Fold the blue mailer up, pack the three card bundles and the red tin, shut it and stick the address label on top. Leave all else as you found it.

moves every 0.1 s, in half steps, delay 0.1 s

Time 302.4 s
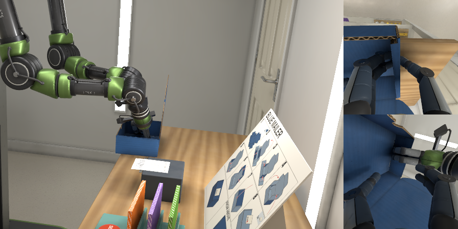C516 R484602586504538592468413537072t500450646i512539647m488539647e390557539 L479619612518598509512488599004t500501644i512479644m488481645e395558637

R538458550565544539500
R529456559560534536500
R519456562551526529500
R508466559538516520500
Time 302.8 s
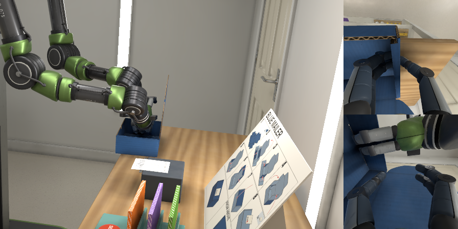C516 R490595595522506597494400507064t500459645i512539647m488539647e392556538 L479619612518598509512488599004t500501644i512479644m488481645e395558637

R502482558525510511500
R500498556513506507500
R500510552
R500510536
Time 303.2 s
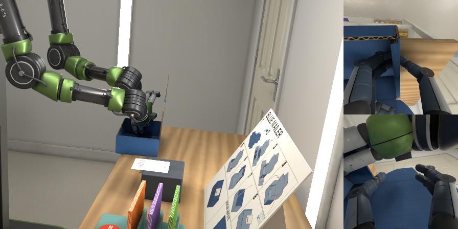C516 R491591604528494596502400493063t500459645i512539647m488539647e392556540 L479619612518598509512488599004t500501644i512479644m488481645e395558637

R500506520
hold
hold
hold
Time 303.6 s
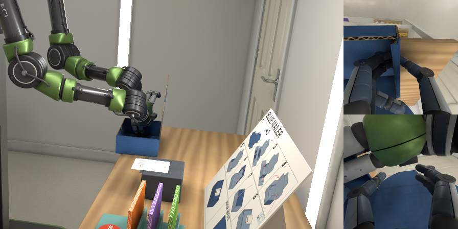C516 R491593608529494596502400493063t500459645i512539647m488539647e393556541 L479619612518598509512488599004t500501644i512479644m488481645e395558637

R498498498492492497500 Lt500487493m500512496
R498498498485484494500 Lt500489495i500509497m500510497
R500504498485482492500 Lt500491496i500508497m500508497
R498512498487486495500 Lt500492497i500507498m500507498
R498522500492492497500 Lt500492497
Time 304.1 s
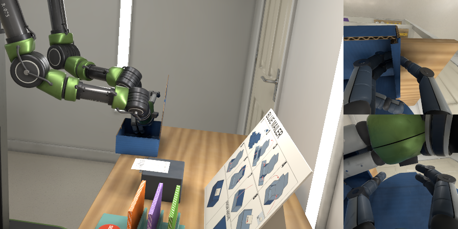C516 R491593608522498597500400499063t500459645i512539647m488539647e395555542 L479619612518598509512488599004t500502644i512479644m488481645e395558637

R496528500 Li500506498m500506499
R498532502 Lt500493497
R498530502 Lm500505499
R498524502 Li500505499
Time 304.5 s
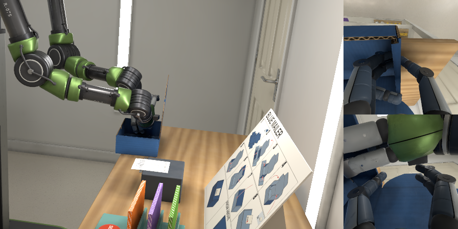C516 R491597607519501598498400502060t500462645i512539647m488539647e398554542 L479619612518598509512488599005t500502645i512479644m488481646e395558637

Rt500492501
Rt500487502
Rt500484502
Rt500482502
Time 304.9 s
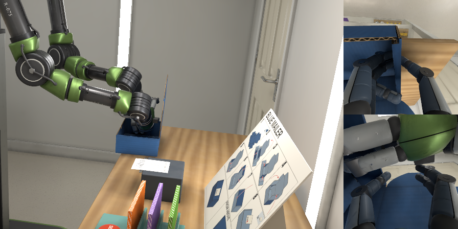C516 R491599608519502598498400502052t500470644i512539647m488539647e399554542 L479619612519598510512488599005t500502645i512479644m488481646e395558637

Rt500480501
R498508500t500478501
Rt500476500
Rt500474500
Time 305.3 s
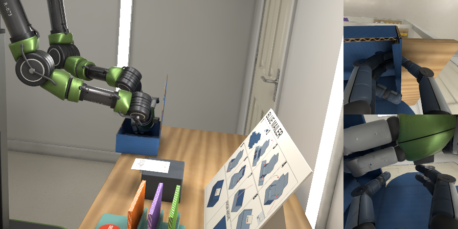C516 R491599608519501598498400502053t500469645i512539647m488539647e399554542 L479619612519598510512488599005t500502645i512479644m488481646e395558637

Rt500473500
Rt500472499
Rt500471499
R498512502t500470498
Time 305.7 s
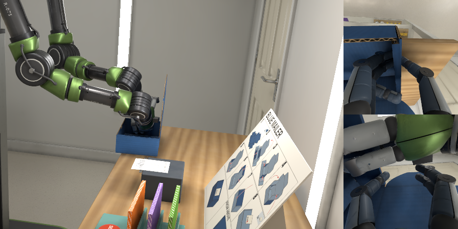C516 R491598607519501598498400502056t500467645i512539647m488539647e399554542 L479619612519598510512488599005t500502645i512478644m488481646e395558637

Rt500469498 Lt500491497i500507498m500507498
Rt500468498
Rt500467497
Rt500467497
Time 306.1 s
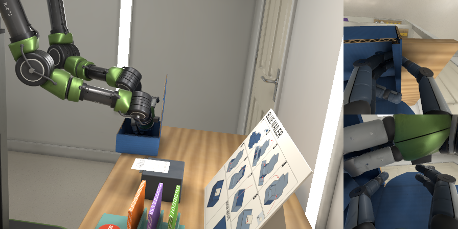C516 R491598608519501598498400502058t500465645i512539647m488539647e399554542 L479619612519598510512488599005t500502645i512479644m488481646e395558637

Rt500466496
Rt500465496
R498514500
R498500500t500465496
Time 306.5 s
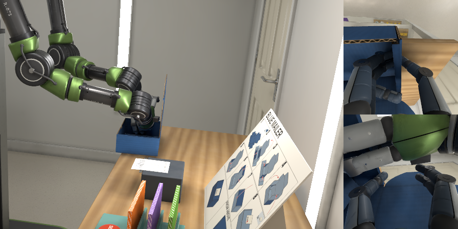C516 R491598607519501598498400501059t500463645i512539647m488539647e399554542 L479619612519598510512488599005t500502645i512478644m488481646e395558637

R498482498
R497474488
R495474470
R493480436t500480496
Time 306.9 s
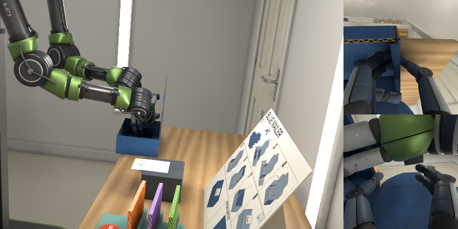C516 R491594607519501598498400502073t500450646i512539647m488539647e398555542 L479619612518598510512488599005t500501645i512478644m488481646e395558637

R488484405t500488497
R487482381t500516502 L506502499
R486480367t500525504 L516502498500502500500
R487482363502500500500t500524503 L536502496
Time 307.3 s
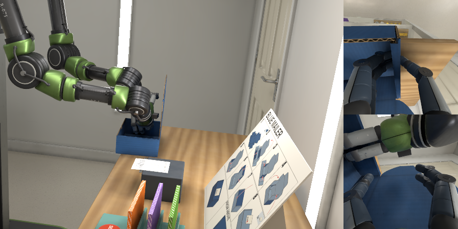C516 R490591594519502598498400502088t500434643i512539647m488539647e394556538 L480619612518598510512488599005t500501645i512478644m488481646e395558637

R488484367t500514501 L552502496
R490486388t500507500 L564502495500502500500
R491488415 L566502495
R494492448 L554502496t500493496i500505498m500507498
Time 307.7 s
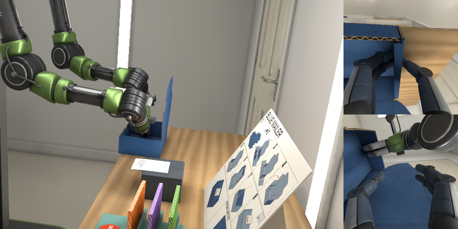C516 R488589572519501598498400502065t500458646i512539647m488539647e393556533 L487619611518598509513488598005t500501645i512479644m488480646e401556634

L540502498t500492495i500506498m500508498
hold
L510502503t500492496
Lt500493497i500505499m500507498
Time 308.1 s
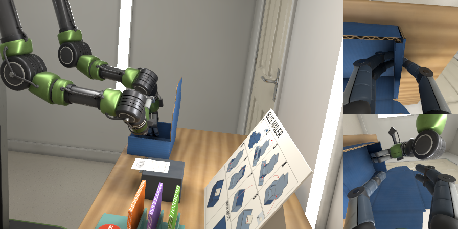C516 R488588565519501598499400502063t500459646i512539647m488539647e393556531 L495619611518598509514488598005t500502645i512479644m488480646e408554631

Lt500492496i500506498m500508498
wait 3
Lt500493497i500504499m500506498
Lt500492497i500505499m500508498
R498498504
Lt500491496i500506498
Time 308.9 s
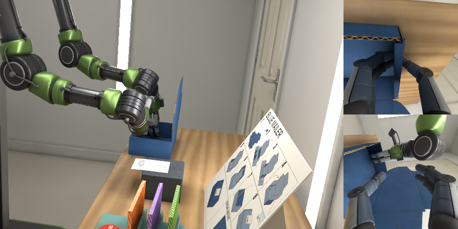C516 R488588565519501598498400502063t500459646i512539647m488539647e394556531 L495619611518598509514488598005t500502645i512479644m488480646e408553631

Li500507498m500509498
hold
R498500500
hold
R498500496500504504500t500508500i500492500m500492500 L498502498t500495498i500504499m500505499
R498500486503514510500t500512500i500488500m500488500 L497502492t500499500i500501500m500501500
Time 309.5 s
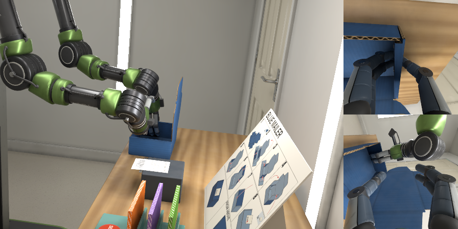C516 R487588565519501598499400502063t500459646i512539647m488539647e393556531 L495619611518598509514488598005t500501645i512479644m488480646e408553631

R501500470508526517500t500512500i500488500m500488500 L497504488t500501500i500499500m500499500
R501500450513540527500t500512500i500487500m500488500 L496504486t500502499i500497500m500497500
R501498432518554534500t500502499i500498499m500498499 L497496488t500503499i500495500m500496500
R500498422522562540500t500507499i500495499m500495499 L497480492t500511500i500491501m500492500
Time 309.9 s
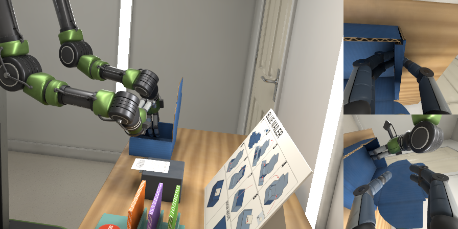C516 R488588560535500594509401496035t500473646i512525647m488526647e390557531 L495620609518598509514488598009t500504645i512477644m488478646e409553630

R501498415525568544500t500505500i500495500m500495500 L498460496t500525500i500483502m500485500
R501498413527568543500t500506499i500495499m500496499 L496440500t500528500i500476502m500478500
R500496411529570543500t500501500i500499500m500499500 L498430502t500530500i500473501m500474500
R500496409529570543500t500502500i500499500m500499500 L498430502t500532500i500474501m500472500
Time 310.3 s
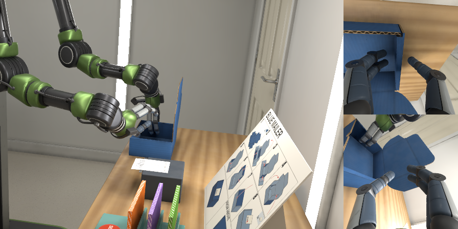C516 R489588545567501574528407475026t500479645i512521646m488522646e379559533 L495613608518598509514488598051t500528646i512458646m488461647e408553630

R500496407531570543500t500506498i500496499m500496499 L498438500498502500500t500530500i500474500m500474500
R502496407531570543500t500499500i500500501m500501500 L497450494496506500500t500531499i500473494m500471496
R502496407533570541500t500504499i500496499m500497499 L497462488490512501500t500526497i500469486m500472490
R500496405533570541500t500497502i500501501m500500501 L498470480484518502500t500525493i500470484m500473487
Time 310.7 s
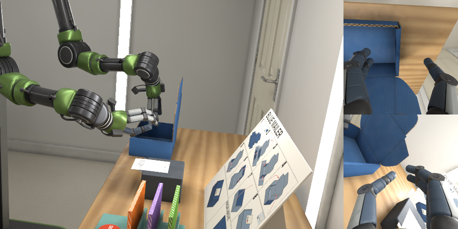C516 R491588529590511543534422447022t500481644i512520646m488520646e371560536 L495603608518598507515490598121t500565646i512426645m488427646e408554630

R500496405534570539500t500501500i500499499m500499500 L497472472478526502500t500518493i500481489m500485491
R500494405536570538500t500498501i500501501m500500501 L494468464472534503500t500511494i500494495m500495496
R500494405536572536500 L493462456468542503500t500505497i500503501m500503501
R498494404538572534500 L491458453464546502500i500506503m500505503
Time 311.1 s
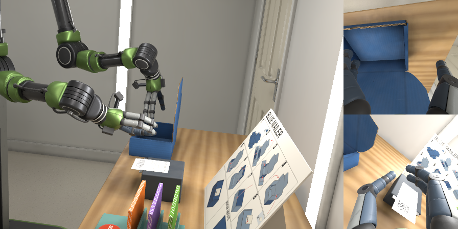C516 R491587512596527508523442422022t500481645i512519646m488520646e368560537 L494598602517598492531503595126t500586639i512404633m488410636e406555632

R498494404538572532500 L488454449462550500500i500506504
R498492404539572530500 L488454449461550496500i500507505
R498492404539574528500 L488452447461552494500m500501501
R495492402539574526500 L486452447463552492500
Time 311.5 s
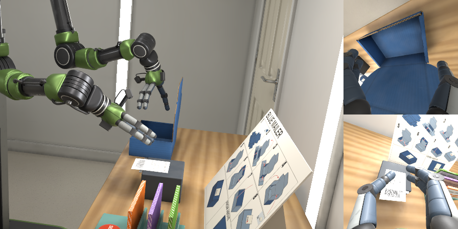C516 R491587495586546478496464407023t500480645i512520647m488520647e369560537 L493591593511594468556521580126t500587638i512411637m488414638e403556635

R495492402539574526500 L486450447463552492500
R496492404541576522500 L484450449463550490500
R496492406540576520500 L484452449460550488500
R496494406540576518500 L482450448460548486500
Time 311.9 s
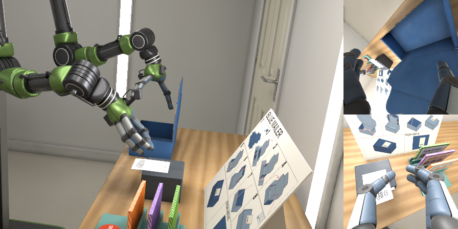C516 R490586477564565459460482410023t500480645i512520647m488520647e375559532 L490583583502585447578532554126t500587638i512413639m488414639e401557637

R494492406538576518500 L482450448460548484500
R494492404538578516500 L480448448460548482500
R494494406538578514500 L480448448460546480500
R496496406537580510500 L480446446460546480500
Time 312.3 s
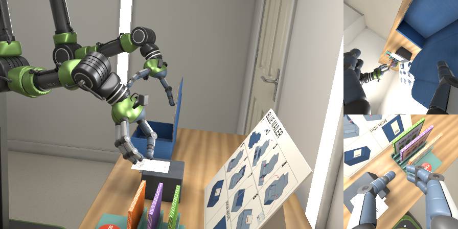C516 R489586461537580453426495433023t500480645i512520647m488520647e384557525 L487574574491571430592533522126t500587638i512413639m488414639e400557639

R496498408535580508500 L478446446457544478500
R498500408535580506500 L478444444457542476500
R498502412533578506500 L476446446457540476500
R497502418531574505500 L476446446457538476500
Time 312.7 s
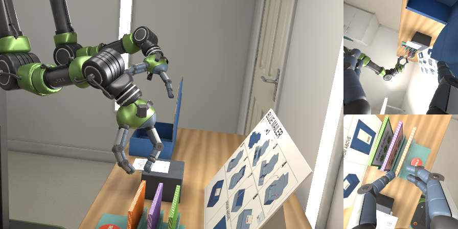C516 R488587445512591460404500472023t500480645i512520647m488520647e395553516 L484565564480555419597523491126t500587638i512413639m488414639e401557639

R496500430526564503500 L476450450461534478500
R496500446518550500500 L479456458466528482500
R498498466512534501500 L482464468472520485500
R496498482 L485472477477514488500
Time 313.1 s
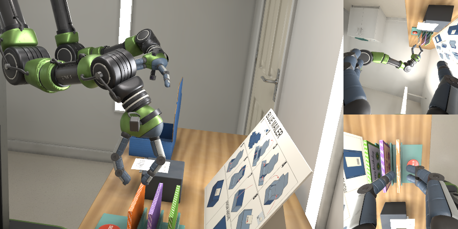C516 R488588434498596473400500507023t500480645i512520647m488520647e405546506 L480557555469541414595507469126t500587638i512413639m488414639e402556639

R497496494502508500500 L490480485485510492500
hold
L496494498496502498500
hold
